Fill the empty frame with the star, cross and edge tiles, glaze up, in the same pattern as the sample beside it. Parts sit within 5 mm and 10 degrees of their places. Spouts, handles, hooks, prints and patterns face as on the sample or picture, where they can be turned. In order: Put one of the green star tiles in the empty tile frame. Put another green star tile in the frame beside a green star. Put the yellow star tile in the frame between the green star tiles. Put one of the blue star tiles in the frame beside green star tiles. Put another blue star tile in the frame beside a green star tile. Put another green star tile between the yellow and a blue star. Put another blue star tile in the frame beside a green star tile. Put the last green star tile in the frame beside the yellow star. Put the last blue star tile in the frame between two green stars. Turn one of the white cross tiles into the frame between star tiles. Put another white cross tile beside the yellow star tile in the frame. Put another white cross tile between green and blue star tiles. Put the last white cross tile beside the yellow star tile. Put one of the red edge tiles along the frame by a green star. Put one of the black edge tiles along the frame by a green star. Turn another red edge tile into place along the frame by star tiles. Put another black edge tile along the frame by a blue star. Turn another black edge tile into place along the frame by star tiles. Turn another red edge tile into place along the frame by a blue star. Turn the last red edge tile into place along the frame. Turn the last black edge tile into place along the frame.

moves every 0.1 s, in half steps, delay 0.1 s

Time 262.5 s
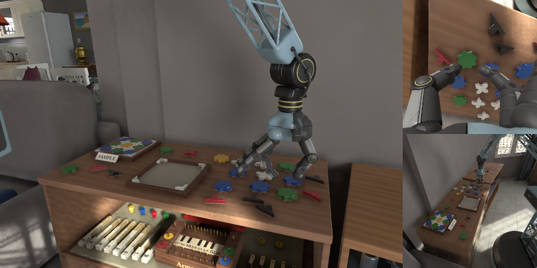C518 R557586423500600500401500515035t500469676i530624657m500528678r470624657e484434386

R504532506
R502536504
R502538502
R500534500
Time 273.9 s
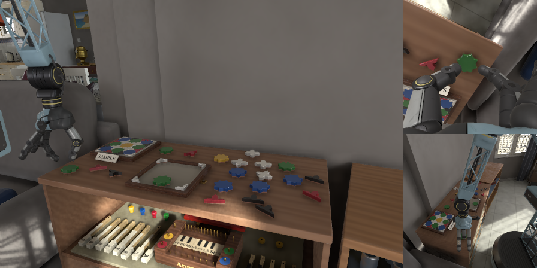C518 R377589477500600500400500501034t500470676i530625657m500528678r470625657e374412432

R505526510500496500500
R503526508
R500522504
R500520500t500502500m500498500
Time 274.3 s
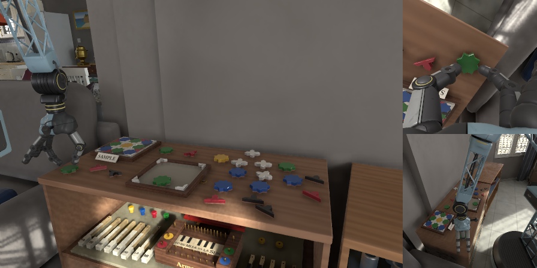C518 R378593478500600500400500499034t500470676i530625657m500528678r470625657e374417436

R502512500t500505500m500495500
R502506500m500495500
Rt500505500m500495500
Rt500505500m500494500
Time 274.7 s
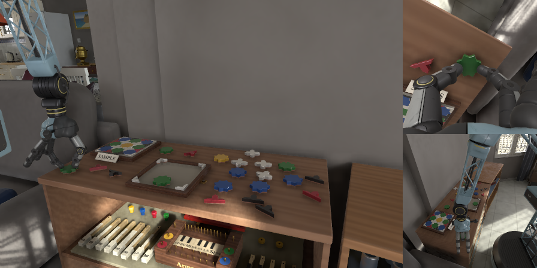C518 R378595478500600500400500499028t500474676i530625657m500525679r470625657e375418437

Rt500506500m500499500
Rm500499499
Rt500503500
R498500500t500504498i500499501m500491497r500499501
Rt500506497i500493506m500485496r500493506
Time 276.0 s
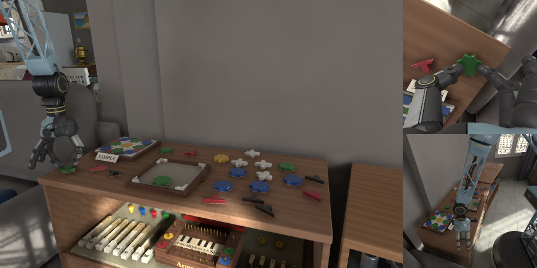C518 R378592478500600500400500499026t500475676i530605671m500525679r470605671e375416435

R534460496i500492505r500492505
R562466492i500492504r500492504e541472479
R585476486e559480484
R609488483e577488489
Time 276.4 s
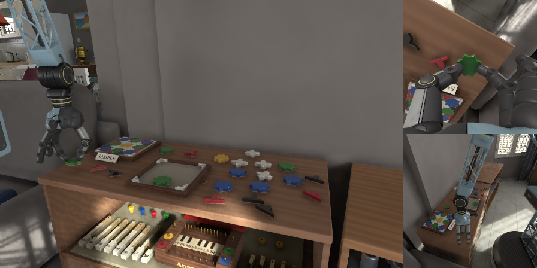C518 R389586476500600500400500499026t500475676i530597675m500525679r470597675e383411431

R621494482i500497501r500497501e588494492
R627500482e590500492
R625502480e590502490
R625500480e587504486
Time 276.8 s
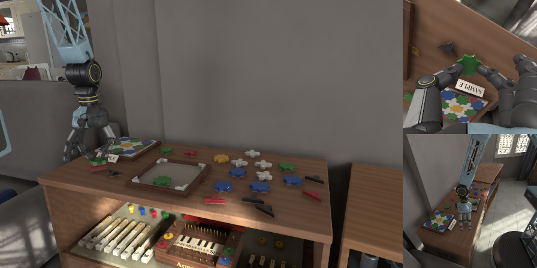C518 R414586472500600500400500499026t500475676i530594676m500525679r470594676e402410429

R625498482e585504484
R627502482e583508482
R623504480e581512481
R613506482e575514483
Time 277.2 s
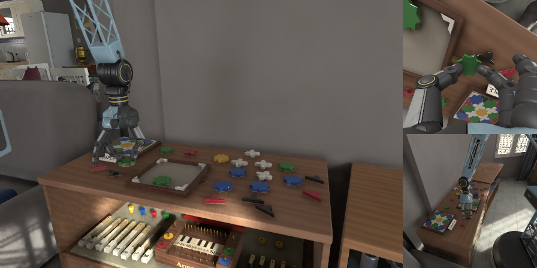C518 R440587468500600500400500499026t500475676i530594676m500525679r470594676e420412425

R599508485e565514486
R573510489e547514491
R547508491
R522502497
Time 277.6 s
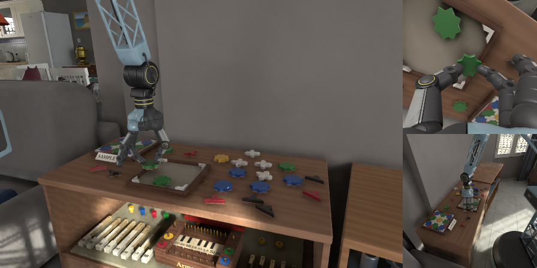C518 R457588465499600500400499499026t500475676i530594676m500525679r470594676e431414423

R508500499
hold
hold
hold
R500502500
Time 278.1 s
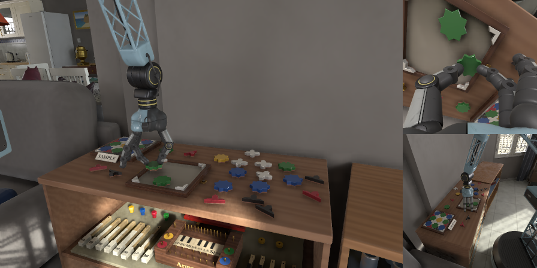C518 R458589465500600500400500499026t500475676i530594676m500525679r470594676e431415423

R502508502500500502500
R502510502500500504500
R502510500
R500510498
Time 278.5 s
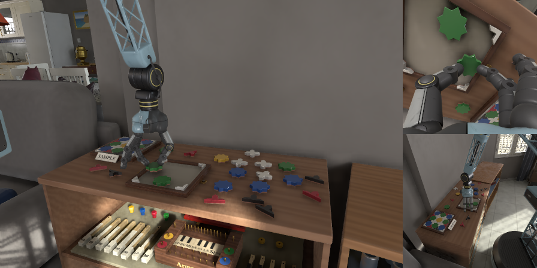C518 R458590466498600500400498499026t500475676i530594676m500525679r470594676e434416423

R498510500
R500508500
R500508500
R500508498
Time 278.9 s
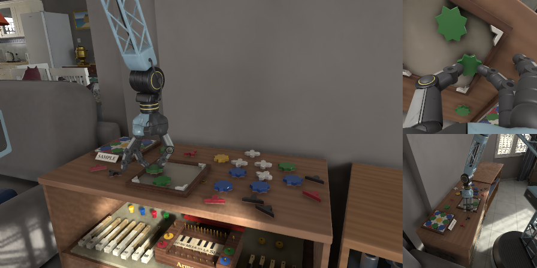C518 R458592466498600500400498499026t500475676i530594676m500525679r470594676e435418424

R500510500
hold
hold
R498500500t500510497i500501500m500483494r500501500
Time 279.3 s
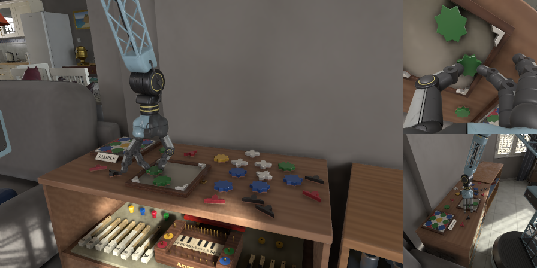C518 R458593466498600500400498499026t500475676i530594676m500525679r470594676e435419425

R498498500t500507498i500508496m500487496r500508496
Rt500501499i500520489m500495498r500520489
R500498498t500497500i500520488m500500499r500520488
R500492498t500496500i500516490m500501499r500516490
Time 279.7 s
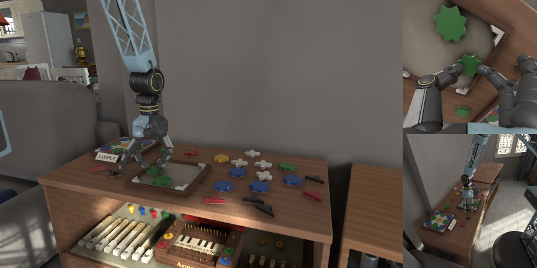C518 R458593465498600500400498499027t500474676i530610668m500525678r470610668e435418424

R502484500i500514489r500514489
R513472507m500502500
R529464514500500498500i500507494r500507494
R554466524t500499500m500502500
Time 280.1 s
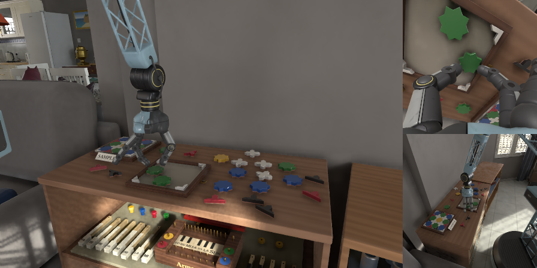C518 R461588467499600500400499499031t500471676i530623658m500526678r470623658e434415422

R572474533500502498500
R593486542m500501500e528524504
R603492545e537534510
R605496549500502498500e545542509
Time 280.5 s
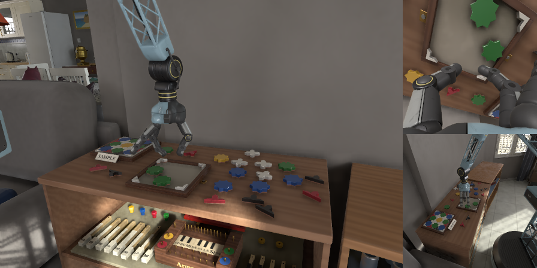C518 R478584475499600500400499500033t500471676i530625657m500528678r470625657e440419422

R607498549e549548509
R605502549e547556511
R605504547502502500500e547560511
R597508544e545560511
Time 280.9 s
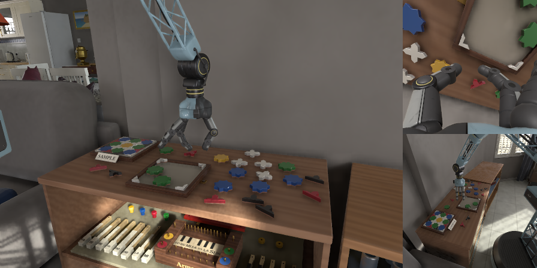C518 R500585485499600499400499501033t500471676i530625657m500528678r470625657e450431424

R585510538e539558511
R562510530e529546508
R541508519e518532505
R519504509e508514501
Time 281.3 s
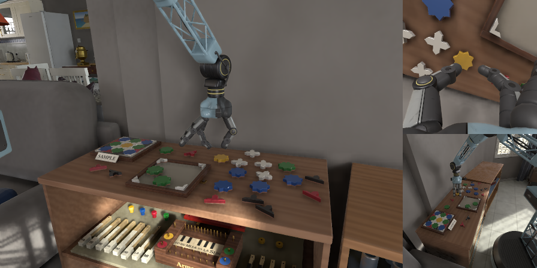C518 R515587491499600500400499502033t500471676i530625657m500528678r470625657e457441426

Re500502500
R498500500500502498500
hold
hold
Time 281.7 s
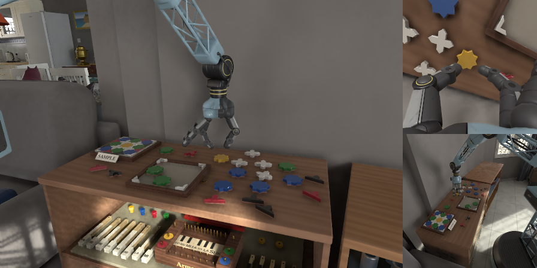C518 R515587491500600500400500502033t500471676i530625657m500528678r470625657e457442426

R502512500
R504524500
R504534500500502500500
R502534500
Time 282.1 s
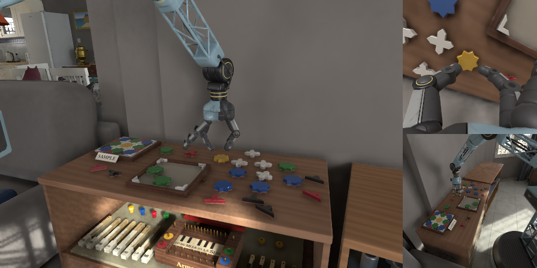C518 R516591491500600500400500503033t500471676i530625657m500528678r470625657e458445427

R500526500
R500520500t500503500m500498500
R500512500t500506500m500495500
R500506500
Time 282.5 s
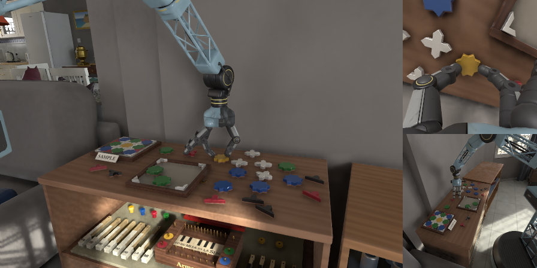C518 R516596491500600500400500503030t500473676i530625657m500526678r470625657e459448428

Rt500506500m500495500
Rt500506500m500499500
Rt500506499m500500499
Rt500503499m500496499
R500500500t500505498i500497503m500490497r500497503
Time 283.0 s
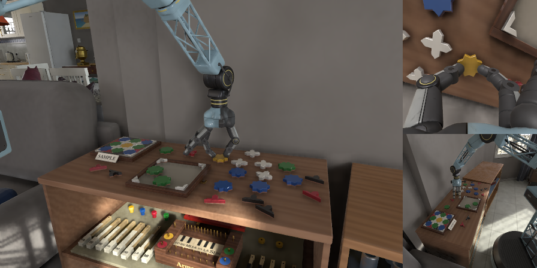C518 R516595491500600500400500503027t500477676i530625657m500527679r470625657e459448428

R500490500t500507497i500493506m500484495r500493506
R498478498t500509497m500482495
R487464491i500492506r500492506
R473460480i500492506r500492506
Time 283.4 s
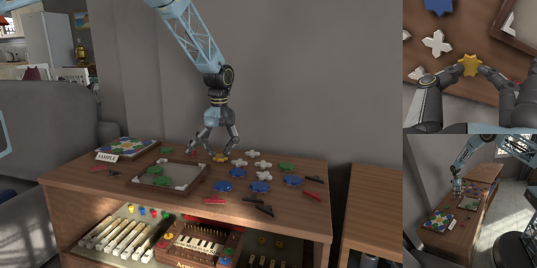C518 R516593491500600500400500503026t500476676i530619662m500526679r470619662e458444427

R450464465500498500500i500492506r500492506
R431474450500496500500i500492505r500492505
R414486436i500492505r500492505
R405494428498496502500i500492505r500492505
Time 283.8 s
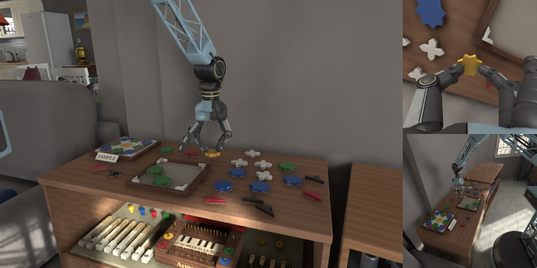C518 R502586481501600501400501502026t500476676i530608670m500526679r470608670e452430422

R399500425i500492505r500492505
R401504426498496500500i500492504r500492504
R407506432e461456491
R420508441498498502500e468468494
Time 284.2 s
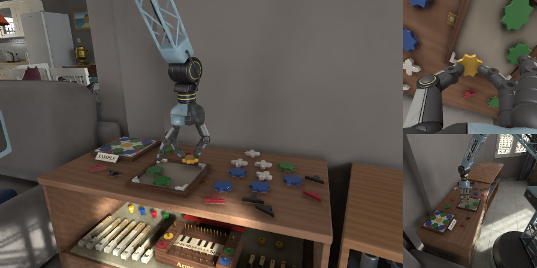C518 R484587468501600500400501499026t500476676i530599674m500526679r470599674e444419419

R443510456i500496501r500496501
R462508472500498502500
R481504487
hold
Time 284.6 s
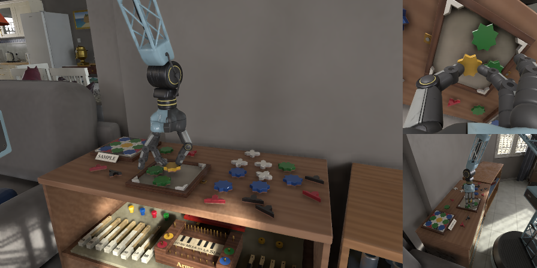C518 R473588460500600501400500498026t500476676i530595676m500526679r470595676e441416418

hold
hold
R500500500
R500504500498500502500
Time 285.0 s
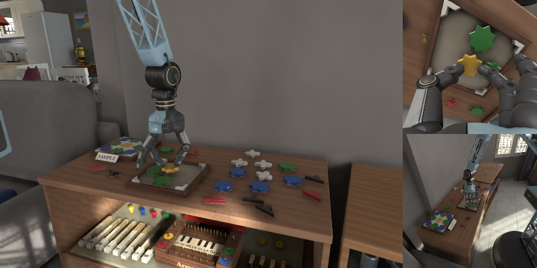C518 R472589460500600500400500498026t500476676i530594676m500526679r470594676e441416418

R500508500498500504500
R500508500
R500508500
R498508502
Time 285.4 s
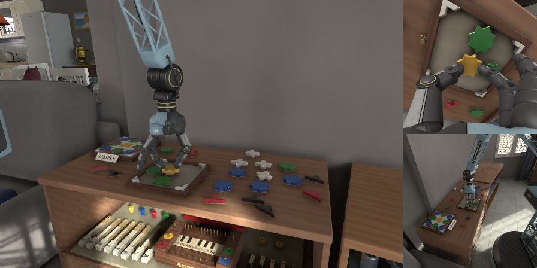C518 R472591460498600500400498498026t500476676i530594676m500526679r470594676e443418418

R500510502
R500510500
R500508498
R500508500
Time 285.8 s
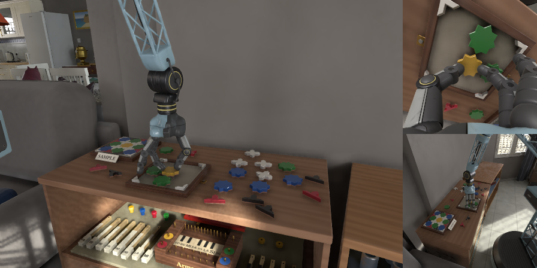C518 R472592460498600500400498498026t500476676i530594676m500526679r470594676e444419419

R500508500
R500506500
hold
hold
R500500500t500508497i500503499m500485495r500503499
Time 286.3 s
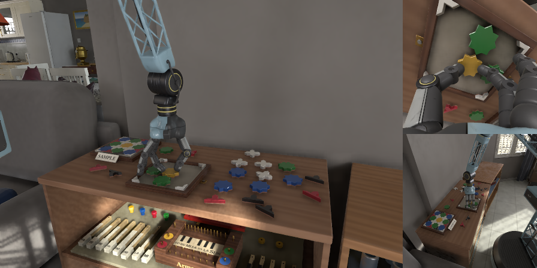C518 R473593460498600500400498498026t500477676i530595676m500526679r470595676e444420420

R500498500t500503498i500512494m500491496r500512494
Rt500497499i500522488m500497498r500522488
R500496500t500496500i500521487m500500499r500521487
R500492500t500496500i500516489r500516489
R500486498500502500500t500497500i500512491r500512491
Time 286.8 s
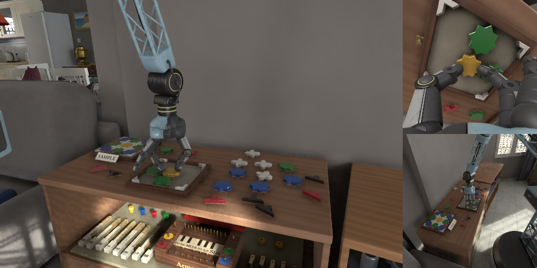C518 R473593460498600500400498498028t500474676i530615665m500525678r470615665e444419419

R508476493500510498500
R521468489500524498500m500502500
R539468481500542498500t500499500
R556476472500558498500
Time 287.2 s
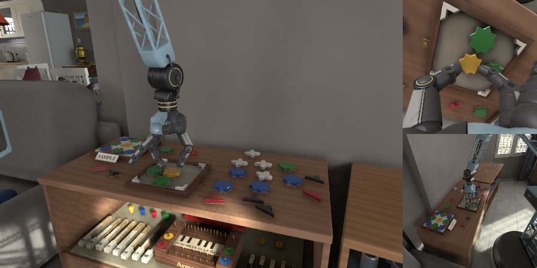C518 R477587458499600500401499515032t500471676i530624657m500527678r470624657e442415417

R570486467500572500500
R578490463500582500500e508506499
R584496460500586500500
R582500461500586500500
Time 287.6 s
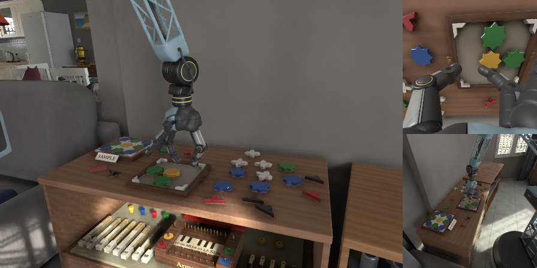C518 R490585451499600500420499560033t500471676i530624657m500527678r470624657e444416416

R581502459500586500500
R580502461500584500500
R572504465500576498500
R564508470498568498500e511528519
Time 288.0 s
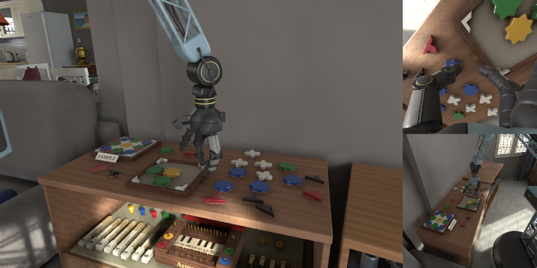C518 R507585443499600501469499595033t500471676i530624657m500527678r470624657e448420416

R549508477500550500500e507524518
R529508486500532500500e507518512
R515504491500514498500
hold
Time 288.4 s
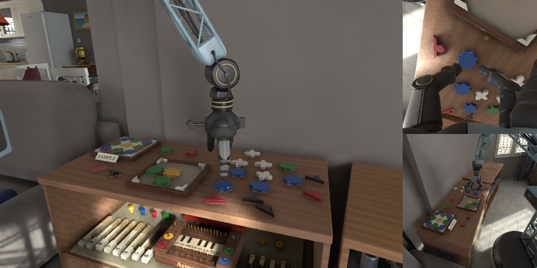C518 R515587439500600500502500600033t500471676i530624657m500527678r470624657e450424419

R500500498500500500500
hold
hold
R496512502500504500500
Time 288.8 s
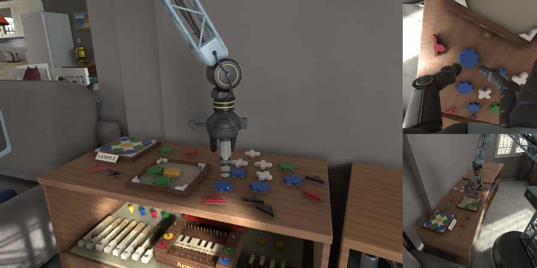C518 R516587438500600500502500600033t500471676i530624657m500527678r470624657e450424419

R492524503500508500500
R494532500
R496532498500504500500
R498526500
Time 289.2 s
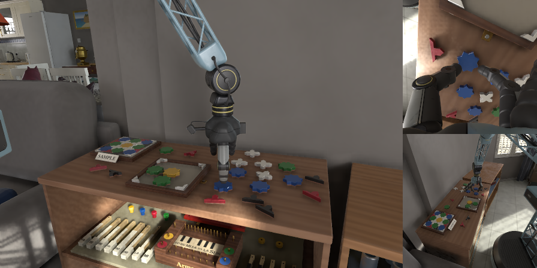C518 R515592438500600500506500600033t500471676i530624657m500527678r470624657e452428420

R498522502t500502500m500498500
R498512500t500505500m500495500
R500506500
Rt500505500m500495500
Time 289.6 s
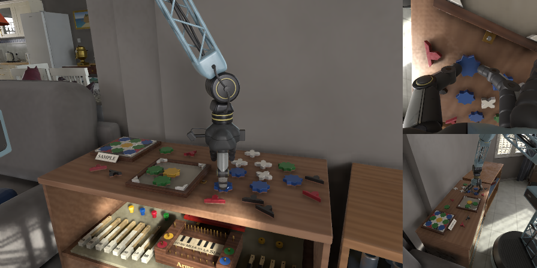C518 R515595438500600500507500600028t500473676i530624657m500525678r470624657e453430421

Rt500505500m500500499
Rt500506500
Rm500500499
Rt500506500m500499500
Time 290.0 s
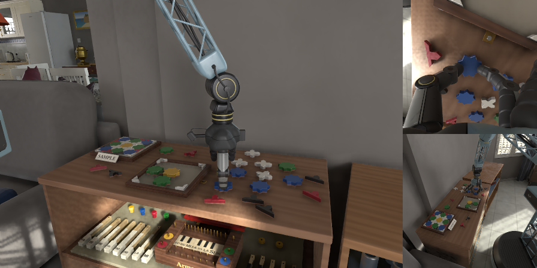C518 R515595439500600500507500600028t500476676i530624657m500527678r470624657e453430421

R500500500t500506500m500499500
Rt500507499
Rt500507499
Rt500504498m500495498
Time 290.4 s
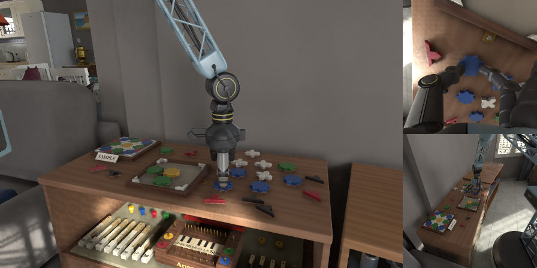C518 R515595438500600500507500600027t500480677i530624657m500530679r470624657e453429421

Rt500506498i500497503m500489497r500497503
Rt500509496i500493506m500483495r500493506
R498498500t500510496m500482495
R498490500i500492506r500492506
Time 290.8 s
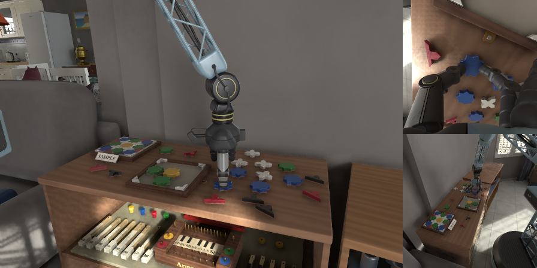C518 R515595439500600500507500600027t500481676i530621661m500531679r470621661e453429421

R498478500t500508497i500492506m500484496r500492506
R486466503t500506498i500492506m500489497r500492506
R468460506t500505498i500492505m500490497r500492505
R443464512500498500500i500494504m500489497r500494504
